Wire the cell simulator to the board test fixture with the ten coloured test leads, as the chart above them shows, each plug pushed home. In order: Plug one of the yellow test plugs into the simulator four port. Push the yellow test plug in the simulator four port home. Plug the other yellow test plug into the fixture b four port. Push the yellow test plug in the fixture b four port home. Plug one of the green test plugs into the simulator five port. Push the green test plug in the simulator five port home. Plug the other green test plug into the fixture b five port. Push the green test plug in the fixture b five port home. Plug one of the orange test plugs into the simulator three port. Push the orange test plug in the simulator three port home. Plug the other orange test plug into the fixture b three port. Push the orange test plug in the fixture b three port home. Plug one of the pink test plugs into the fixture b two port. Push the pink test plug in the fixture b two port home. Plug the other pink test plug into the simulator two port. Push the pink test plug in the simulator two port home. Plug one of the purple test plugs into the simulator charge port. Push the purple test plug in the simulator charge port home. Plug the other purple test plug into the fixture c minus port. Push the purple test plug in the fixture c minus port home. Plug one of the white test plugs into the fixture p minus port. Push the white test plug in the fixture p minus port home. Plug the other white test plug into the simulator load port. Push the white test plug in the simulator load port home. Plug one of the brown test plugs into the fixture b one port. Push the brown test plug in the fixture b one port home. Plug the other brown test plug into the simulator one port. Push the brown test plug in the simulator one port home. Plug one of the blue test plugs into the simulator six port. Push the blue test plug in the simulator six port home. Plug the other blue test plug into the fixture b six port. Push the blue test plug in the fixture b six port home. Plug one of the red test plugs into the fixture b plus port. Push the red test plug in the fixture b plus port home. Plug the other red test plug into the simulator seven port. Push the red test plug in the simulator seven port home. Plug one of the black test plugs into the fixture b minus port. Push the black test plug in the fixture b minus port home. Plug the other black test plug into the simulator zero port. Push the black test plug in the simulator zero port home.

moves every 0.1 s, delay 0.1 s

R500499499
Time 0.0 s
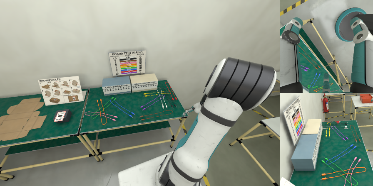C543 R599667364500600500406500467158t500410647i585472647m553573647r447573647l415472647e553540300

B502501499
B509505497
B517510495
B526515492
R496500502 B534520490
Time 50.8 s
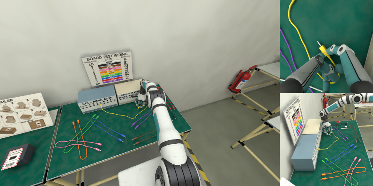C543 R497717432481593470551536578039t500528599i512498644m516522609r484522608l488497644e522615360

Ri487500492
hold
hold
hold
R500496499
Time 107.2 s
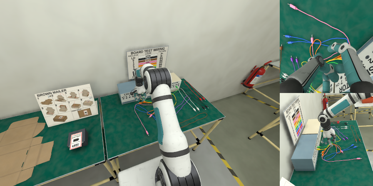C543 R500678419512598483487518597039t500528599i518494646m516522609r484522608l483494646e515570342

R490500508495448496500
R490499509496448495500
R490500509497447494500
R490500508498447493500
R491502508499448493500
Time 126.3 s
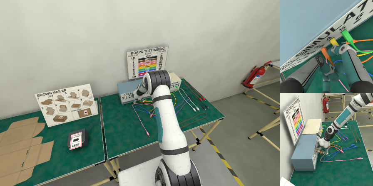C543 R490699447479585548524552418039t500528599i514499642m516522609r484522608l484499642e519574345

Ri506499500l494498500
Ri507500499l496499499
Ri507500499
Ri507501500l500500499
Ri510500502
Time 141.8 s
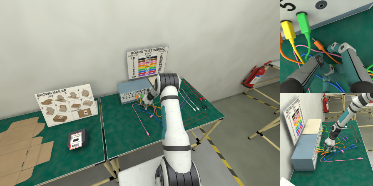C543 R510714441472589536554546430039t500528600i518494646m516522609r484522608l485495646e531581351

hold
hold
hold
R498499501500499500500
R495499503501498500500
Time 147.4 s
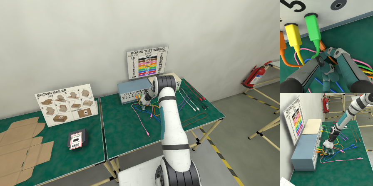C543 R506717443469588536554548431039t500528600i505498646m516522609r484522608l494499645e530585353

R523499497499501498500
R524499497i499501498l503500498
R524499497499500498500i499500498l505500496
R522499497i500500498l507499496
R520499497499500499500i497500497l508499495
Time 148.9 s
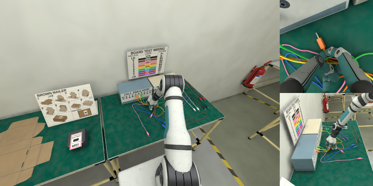C543 R522717441472590534556544430039t500528600i507498645m516522609r484522608l494497645e537584352

Ri506497501l494499501
hold
Ri506497501l494499501
Ri507498501l493499501
Rl493499501
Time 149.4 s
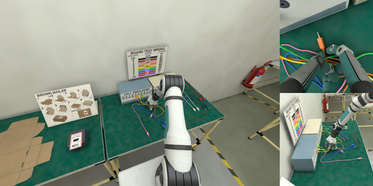C543 R522717441472590534556544430039t500528600i514495646m516522609r484522608l489495646e537584352

Rl494499501
hold
hold
hold
R500498499500501500500
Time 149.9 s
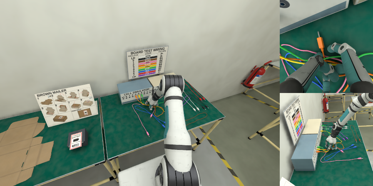C543 R522717441472590534556544430039t500528600i517495647m516522609r484522608l484494646e537584352

R499496500500502500500
R497496502500507500500
R495497505500513500500
R492498507500517500500
R491499508500518500500
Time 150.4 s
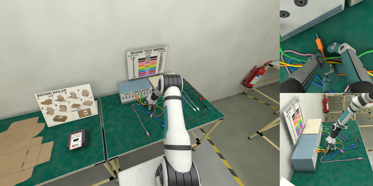C543 R520716444479590538542544421039t500528600i517495647m516522609r484522608l483494647e534583352

R493500506500514500500
R496501504501509500500
R499502501
R500502499500501500500
R501501499
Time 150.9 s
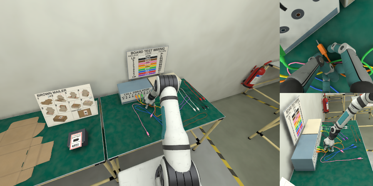C543 R518717446485590541530544415039t500528600i517495647m516522609r484522608l483494647e531584352

hold
hold
hold
R499499501
R497499502
R496499503
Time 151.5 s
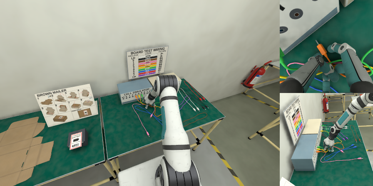C543 R518717447485590541530544415039t500528600i517495647m516522609r484522608l483494647e530585353

R496499503
hold
hold
hold
Ri490503496l510504496
Ri487504493l513504493
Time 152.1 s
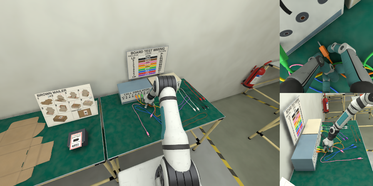C543 R517717448485590541530544415039t500528600i517495647m516522609r484522608l483494647e530586353

Ri487504493l513504493
Ri488503492l512503492
Ri487502492l513502492
hold
Ri488501493
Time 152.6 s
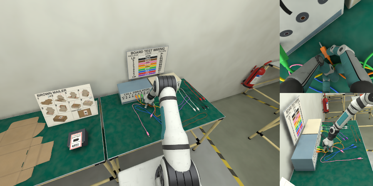C543 R517717448485590541530544415039t500528600i511498644m516522609r484522608l488498644e530586353

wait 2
R500498499
R502496499500501500500
R506493500
R512490500500502500500
R521488501500504500500
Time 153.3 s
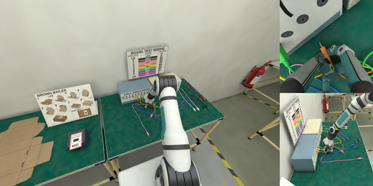C543 R518715448485590541529544415039t500528600i511498644m516522609r484522608l488498644e531584352

R528486501500505500500
R531485502500505500500
R531485502500505499500
R528487501500505499500
R524489501500505500500
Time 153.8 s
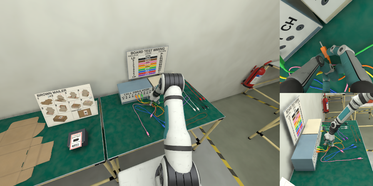C543 R532709449489590542522544413039t500528600i512499644m516522609r484522608l489497644e536580351

R516493501
R508496500500501500500
R503498499
hold
hold
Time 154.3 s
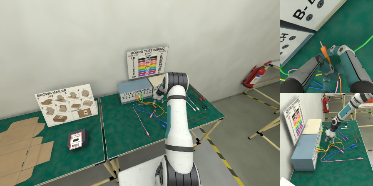C543 R539706450491590543518544412039t500528600i512499644m516522609r484522608l489497644e540579350

R500497499
R500495499
R500491499
R500485499
R500477499
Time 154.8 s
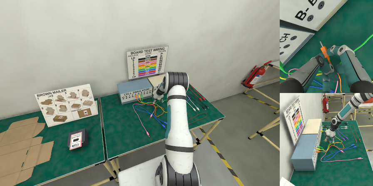C543 R539703450491590543518544412039t500528600i512499644m516522609r484522608l489497644e539577348

R500472499
R500471499
R500474499
R500482499
R500490499
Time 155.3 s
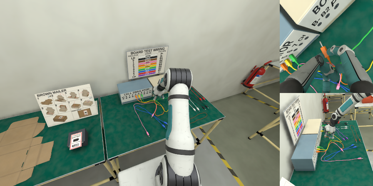C543 R539690450491590543518544412039t500528600i512499644m516522609r484522608l489497644e539569344

R500496499
hold
hold
R501499499
hold
B500494500
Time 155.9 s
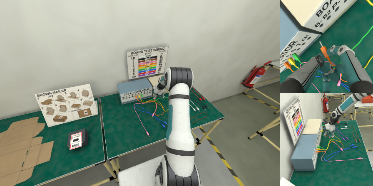C543 R539689450491590543518544412039t500528600i512499644m516522609r484522608l489497644e539569343

B500483500
B500469501
B500458501
B500449501
B500442501
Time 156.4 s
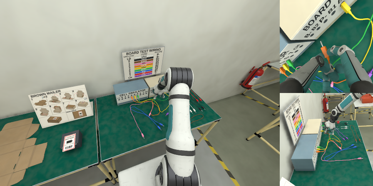C543 R540689450491590543518544412039t500528600i511500643m516522609r484522608l489497644e540569344

B499438502
B499438502
B500441501
B500446501
B500454501
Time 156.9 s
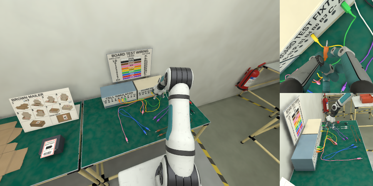C543 R539689450491590543518544412039t500528600i510503642m516522609r484522608l488493645e538569343

B500465501
B500477500
B500490500
hold
hold
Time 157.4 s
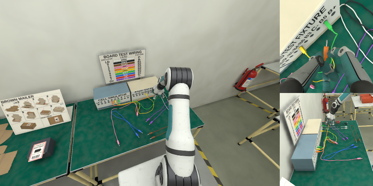C543 R538689450491590543518544412039t500528600i510503642m516522609r484522608l488493645e538569343

hold
hold
hold
hold
hold
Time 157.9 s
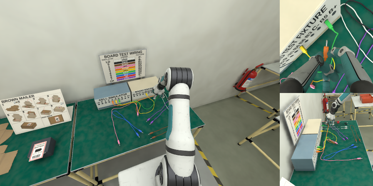C543 R539689450491590543518544412039t500528600i510503642m516522609r484522608l488493645e539569343

hold
hold
hold
hold
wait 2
R498499496
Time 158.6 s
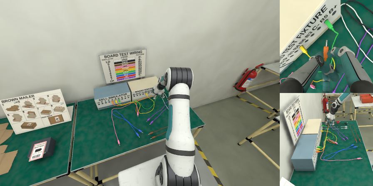C543 R539689450491590543518544412039t500528600i510503642m516522609r484522608l488494645e539569343

R493500491
R482503479
R472506467500499500500
R463507456500496500500
R461508453500492500500
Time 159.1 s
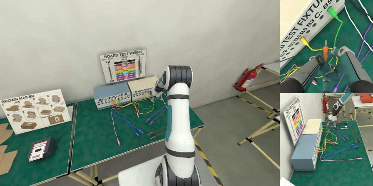C543 R530691439491590543519544412039t500528600i510503642m516522609r484522608l488494644e534562338

R469507461499487500500
R478505473499483500500
R483504479499480500500
R487503483497471499500
R493501491495457497500
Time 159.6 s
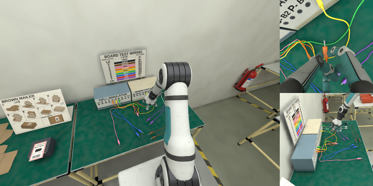C543 R515694422479591537545542422039t500528600i510502642m516522609r484522608l488495644e531559335

R498500498494448494500
R501499502494445492500
R501498503496444491500
R501498503498444490500
R500498503500444491500
